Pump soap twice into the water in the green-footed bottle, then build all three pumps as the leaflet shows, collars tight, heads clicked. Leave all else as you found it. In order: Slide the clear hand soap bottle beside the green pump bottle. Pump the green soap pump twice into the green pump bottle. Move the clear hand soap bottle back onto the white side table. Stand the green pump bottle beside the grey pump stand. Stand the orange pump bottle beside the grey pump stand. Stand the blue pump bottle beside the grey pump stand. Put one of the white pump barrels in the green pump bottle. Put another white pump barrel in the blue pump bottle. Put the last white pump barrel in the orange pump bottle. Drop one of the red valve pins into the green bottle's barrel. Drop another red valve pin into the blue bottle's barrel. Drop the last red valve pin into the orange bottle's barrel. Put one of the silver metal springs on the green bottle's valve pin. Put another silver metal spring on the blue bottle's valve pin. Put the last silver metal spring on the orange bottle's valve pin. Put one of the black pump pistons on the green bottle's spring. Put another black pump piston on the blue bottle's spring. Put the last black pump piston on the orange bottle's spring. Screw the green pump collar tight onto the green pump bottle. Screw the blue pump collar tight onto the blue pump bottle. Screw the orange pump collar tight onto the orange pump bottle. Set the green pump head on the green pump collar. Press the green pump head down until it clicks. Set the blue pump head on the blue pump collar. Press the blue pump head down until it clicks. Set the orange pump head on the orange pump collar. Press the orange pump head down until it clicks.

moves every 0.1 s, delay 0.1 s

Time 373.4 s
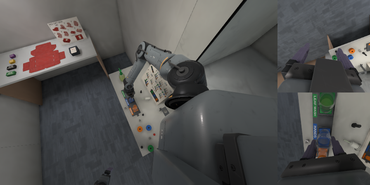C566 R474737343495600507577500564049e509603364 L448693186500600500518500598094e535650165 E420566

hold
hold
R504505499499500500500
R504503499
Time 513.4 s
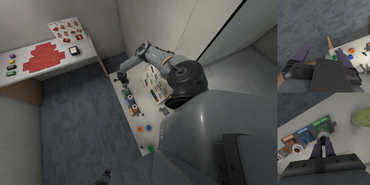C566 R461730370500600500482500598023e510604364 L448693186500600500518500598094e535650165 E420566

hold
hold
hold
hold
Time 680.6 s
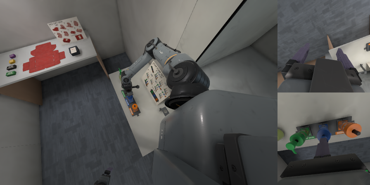C566 R474722343500600500543500410000e523602369 L448693186500600500518500598094e535650165 E420566

hold
hold
hold
hold
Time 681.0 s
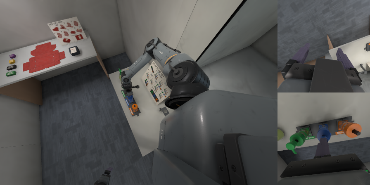C566 R474722343500600500543500410000e523602369 L448693186500600500518500598094e535650165 E420566

hold
hold
hold
hold
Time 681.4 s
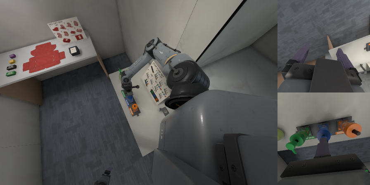C566 R474722343500600500543500410000e523602369 L448693186500600500518500598094e535650165 E420566

hold
hold
hold
hold
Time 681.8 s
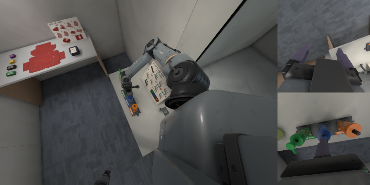C566 R474722343500600500543500410000e523602369 L448693186500600500518500598094e535650165 E420566

hold
hold
hold
hold
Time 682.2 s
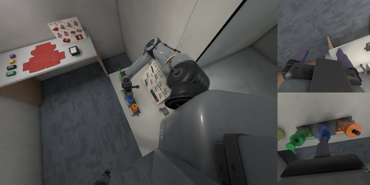C566 R474722343500600500543500410000e523602369 L448693186500600500518500598094e535650165 E420566

hold
hold
hold
hold
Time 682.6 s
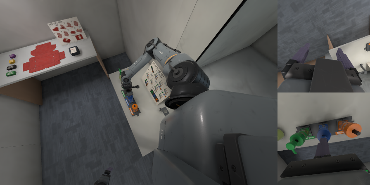C566 R474722343500600500543500410000e523602369 L448693186500600500518500598094e535650165 E420566

hold
hold
hold
hold
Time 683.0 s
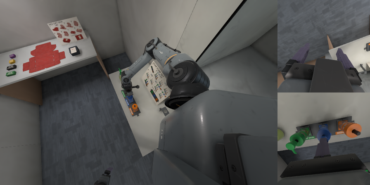C566 R474722343500600500543500410000e523602369 L448693186500600500518500598094e535650165 E420566

hold
hold
hold
hold
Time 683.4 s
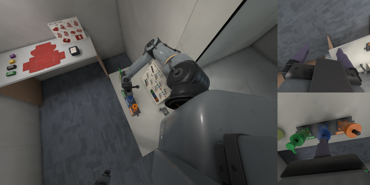C566 R474722343500600500543500410000e523602369 L448693186500600500518500598094e535650165 E420566

hold
hold
hold
hold
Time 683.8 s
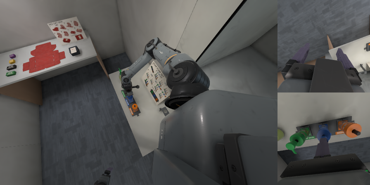C566 R474722343500600500543500410000e523602369 L448693186500600500518500598094e535650165 E420566

hold
R501493499
R503485499500500500540
R508484497500498500540
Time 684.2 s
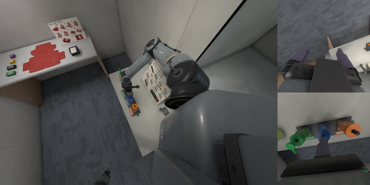C566 R475720342500600500543500410000e524600370 L448693186500600500518500598094e535650165 E420566

R514488493500497500540
R521496489500496500540
R527503487500495500535
R535507482500493500500
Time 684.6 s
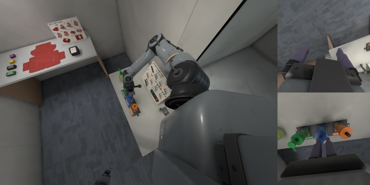C566 R480716340500600500547500412025e528597371 L448693186500600500518500598094e535650165 E420566

R541507479500492500500
R545508477499492500500
R546509477499492500500
R545509477500491500500
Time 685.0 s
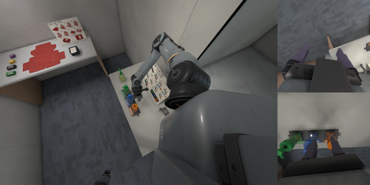C566 R498719331500600500556500417046e534596372 L448693186500600500518500598094e535650165 E420566

R545508477500491500500
R546508478500491500500
R546508478500491500500e508505498
R545509477500492500500
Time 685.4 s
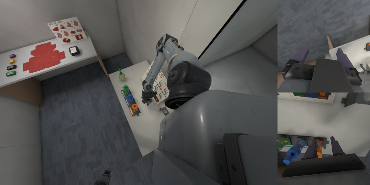C566 R518723321500600500567500426046e540598372 L448693186500600500518500598094e535650165 E420566

R544509477500492501500
R546508476500491500500
R546508477500491500500
R544509477499491501500
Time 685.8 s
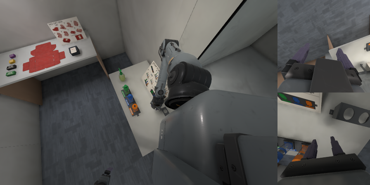C566 R539726310501600500577500436046e544603369 L448693186500600500518500598094e535650165 E420566

R545509478500491500500
R545508477500492500500e508525484
R545508477500492500500e508526481
R545508477500491501500e511527478
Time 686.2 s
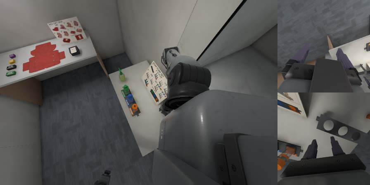C566 R561731298501600500585499448046e550616361 L448693186500600500518500598094e535650165 E420566

R545509477500491500500e513528476
R545509477500492500500e514527474
R545508477500492500500e516525471
R545509477500491500500e523521470
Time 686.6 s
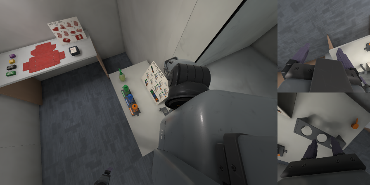C566 R579734289500600500591500458046e554625353 L448693186500600500518500598094e535650165 E420566

R544511478500491500500e528517469
R543516479500492500500
R541522479500493500500
R535525481500493500500
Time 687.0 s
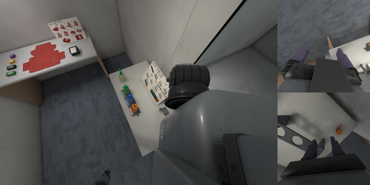C566 R599740279500600499596500471046e565633339 L448693186500600500518500598094e535650165 E420566

R530525485500494500500
R522520491500496500500
R515512494500497499500
R507507497
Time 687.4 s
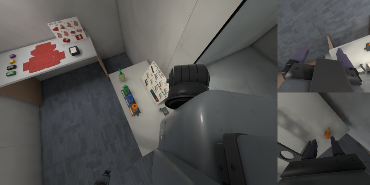C566 R612750272499600499598500479046e572638324 L448693186500600500518500598094e535650165 E420566

R501504499
R500501500
hold
R500500500
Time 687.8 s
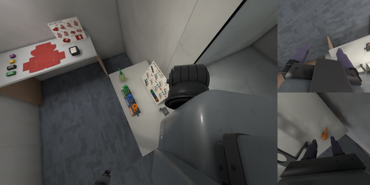C566 R614752271500600499598499481046e573639321 L448693186500600500518500598094e535650165 E420566

hold
hold
hold
hold
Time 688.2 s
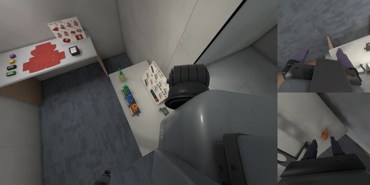C566 R614752272501600499598499481046e573639321 L448693186500600500518500598094e535650165 E420566

hold
hold
R501510499
R501520498500501500500
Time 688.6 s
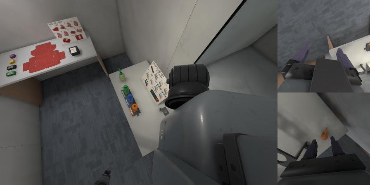C566 R614753272501600499598499481046e573639320 L448693186500600500518500598094e535650165 E420566

R501521497
R501518499
R500515500
R500514499500500500492
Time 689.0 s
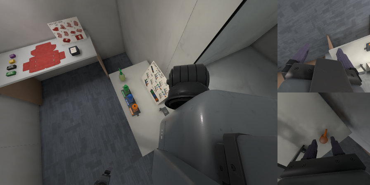C566 R614761271500600499598500480046e575641314 L448693186500600500518500598094e535650165 E420566

R500513500
R500512500500500500492
R500507500
R500502500
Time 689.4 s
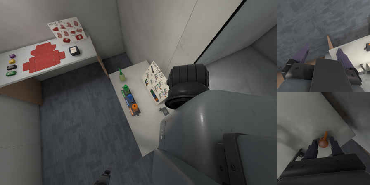C566 R614767271500600499598500480037e576642308 L448693186500600500518500598094e535650165 E420566

R500500501500500500497
R500500501501500500492
R500500500500500500492
R500500499500500500492
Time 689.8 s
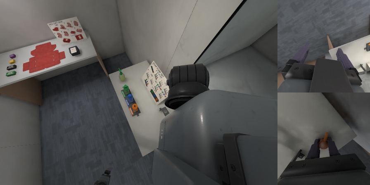C566 R614767271500600500598500480029e576642307 L448693186500600500518500598094e535650165 E420566

hold
R500500500500500500492
hold
hold
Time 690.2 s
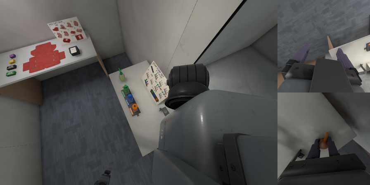C566 R614767271500600500598500480028e576642307 L448693186500600500518500598094e535650165 E420566

hold
hold
hold
hold
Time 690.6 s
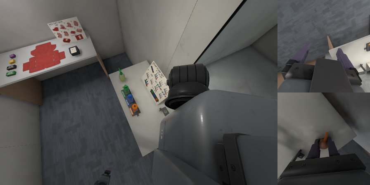C566 R614767271500600500598500480028e576642307 L448693186500600500518500598094e535650165 E420566

hold
hold
hold
hold
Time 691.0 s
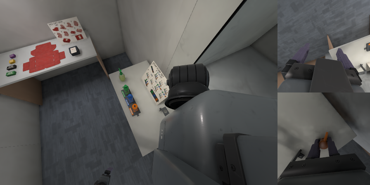C566 R614767271500600500598500480028e576642307 L448693186500600500518500598094e535650165 E420566

hold
R499488500e494500513
R498476500500499500500e492498526
R493471504500496500500e489496532
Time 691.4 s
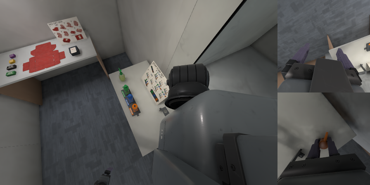C566 R614764271500600500598500480028e574642313 L448693186500600500518500598094e535650165 E420566

R487468506500492500500
R478465509500488500500
R473464511500484500500e483490538
R471468512500482501500e486487535
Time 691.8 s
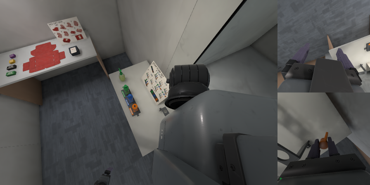C566 R608751273501600500600499492028e568640325 L448693186500600500518500598094e535650165 E420566

R470474512500482501500e488486531
R467481512500481501500e487487527
R467486512500481501500e488487525
R467490512499481500500e486488522
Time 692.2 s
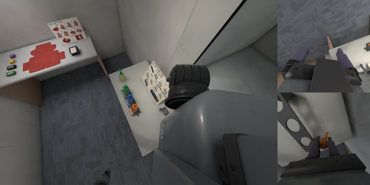C566 R595739278500600500598499519028e562634339 L448693186500600500518500598094e535650165 E420566

R468493512500481500500
R467495512500481500500
R469495512500481500500
R469495513500481500500
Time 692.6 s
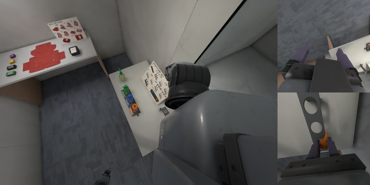C566 R581735284501600500588500547028e554629349 L448693186500600500518500598094e535650165 E420566

R468495513500482500500
R468495512500482500500
R468495512499481500500
R468495512499481500500
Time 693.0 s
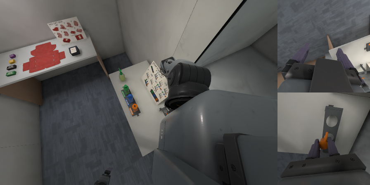C566 R567733290500600500571499570028e546623356 L448693186500600500518500598094e535650165 E420566

R468495513500482500500e482486512
R469495512500482500500
R468495512500481500500
R469495512500481500500
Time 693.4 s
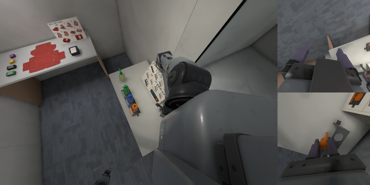C566 R552730295500600500548500588028e539616362 L448693186500600500518500598094e535650165 E420566

R469495512500481500500
R468495513500482500500
R468495512500482500500
R469495512500481500500
